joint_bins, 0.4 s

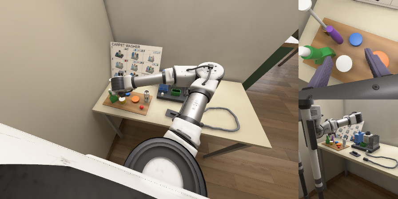R joints 22 99 -97 130 -122 70 82, 618 317 877, 47 32 -82, 57 -82 0, 64. Torso joints 596. Base. Camera 241 21 1379, 58 17 -80, 28 -96 0

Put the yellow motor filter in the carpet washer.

124 122 120 128 118 120 121 149 128 128 128 128
